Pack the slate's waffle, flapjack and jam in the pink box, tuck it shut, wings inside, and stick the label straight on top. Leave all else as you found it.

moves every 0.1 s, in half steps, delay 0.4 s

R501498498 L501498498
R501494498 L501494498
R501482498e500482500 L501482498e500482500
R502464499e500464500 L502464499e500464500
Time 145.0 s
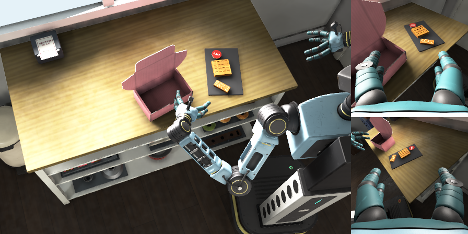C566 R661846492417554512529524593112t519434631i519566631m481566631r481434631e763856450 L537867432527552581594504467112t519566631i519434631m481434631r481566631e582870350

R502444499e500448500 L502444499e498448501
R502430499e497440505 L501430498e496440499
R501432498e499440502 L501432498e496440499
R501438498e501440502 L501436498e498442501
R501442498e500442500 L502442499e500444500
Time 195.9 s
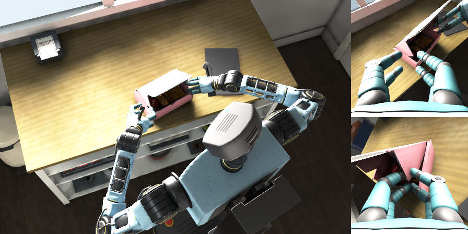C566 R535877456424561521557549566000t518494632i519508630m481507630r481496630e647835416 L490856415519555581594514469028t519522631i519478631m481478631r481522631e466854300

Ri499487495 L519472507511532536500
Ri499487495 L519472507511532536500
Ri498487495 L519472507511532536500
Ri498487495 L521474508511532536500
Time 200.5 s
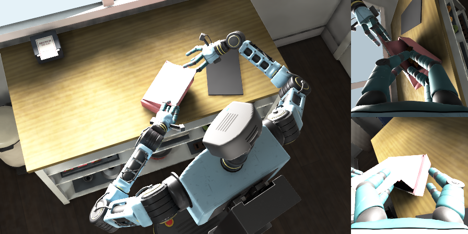C566 R532861474422561486514538591075t519454631i519546631m481546631r481455631e631834430 L518866422536546581503586449000t519506632i519494631m481475633r481503629e462852310

R389550452508474498500i500499500m500497501r500501500 Lt500497499
R420562455507478496500t499508501i500493500m500493501r500506500 Lm500502500
R448576459508484498500t499511501i500491500m500492500r500513500
R468584464510492497500
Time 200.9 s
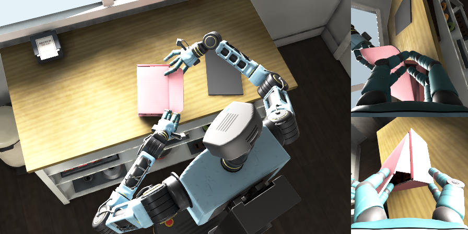C566 R511864468426562475495533594078t519451631i519546631m481549631r481456631e610837433 L519878419535547581498587451000t519506631i519493631m481486630r481503629e465854306

R480588468 Li500504498
R499496504502504499500 L497502503500500500500t500498498
hold
Lt500498499
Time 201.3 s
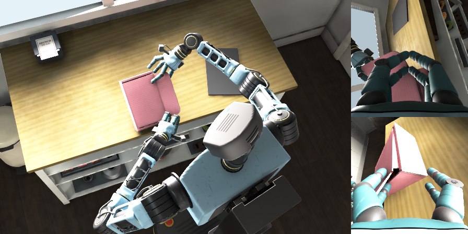C566 R498868462431562461478533592076t519448630i519541631m481542632r481450631e593834433 L519879418534547581497587450000t519506631i519493631m481491628r481505630e465854305

Li500503498
hold
Li500503499
hold
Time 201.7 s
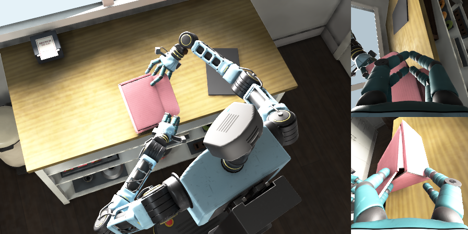C566 R497870460436561453471538588066t519455631i519537631m481538631r481456632e587832433 L519879417533547582497587451000t519506630i519493630m481490628r481506630e466854304

Rt500503500i500501500m500501500r500505499 L504504501t500500499i500502499m500501500r500501500
Rt500502500i500503500m500503500r500503499 L505504494t500508500i500494500m500497501r500508501
Rt500501500i500504500m500505500r500501499 L506504484t500516501i500486501m500492502r500516502
Ri500505500m500505500r500500499 L505504469t500517501i500484501m500491502r500517502
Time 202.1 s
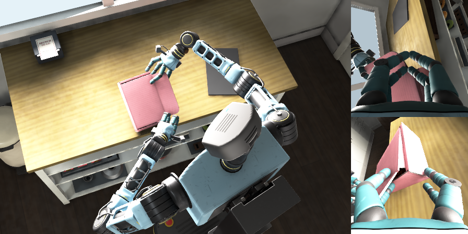C566 R497868461434561457473534590066t518455631i519537631m481538631r481459632e589833433 L518879417534547582497587451000t519506631i519493630m481488629r481504629e465854304

R504504501500508500500t500502500i500504500m500504500 L493498454t500511500m500492501r500512501
R508506500498510499500t500501500i500503500m500503500r500497500 L470486440i500494500m500495501
R516512504493516496500i500503500m500503500 L445476435i500498500m500498500
R528518508488524495500 L426466434t500499500
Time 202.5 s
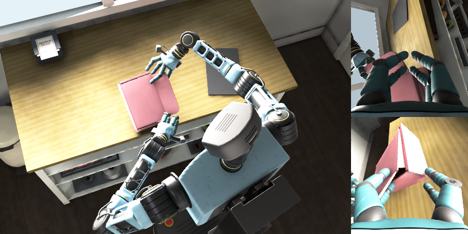C566 R496868462433561458474534590069t519453631i519539631m481540631r481459632e590833433 L519879417534547582497587451009t519513631i519488630m481485630r481510630e465854304

R536524514484530494500i500503500r500496500 L419462439i500501500m500501500
R543530518480534496500 L420460441m500502500
R544532522478534496500 L431464450t500499500
R544532522476536497500 L446472460i500501500
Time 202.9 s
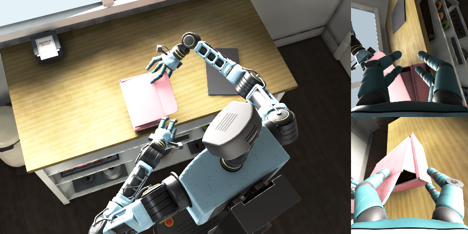C566 R497869462432561460478535591073t519454631i519543631m481545631r481459631e592835433 L515878409534547581497587450031t519524631i519477631m481476632r481521631e462849296

R544532522477534499500t500501501 L465482475
R546534520477536499500t500502501 L481490487
R547536517477534501500e550518485
R548536513477534501500e553516482
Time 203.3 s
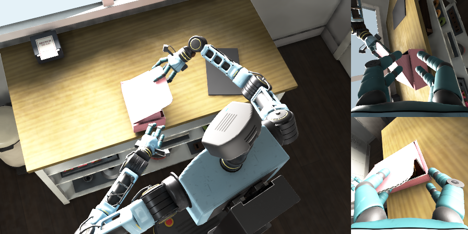C566 R503873465427559466494545589075t519453631i519545631m481546631r481455631e599839432 L502872399534548581497587450029t519523631i519477631m481477631r481522631e452833286

R548536508478534502500e552518478
R549536504478534502500t499503500
R548536500478534504500
R546532494480534504500t499505500r500498500
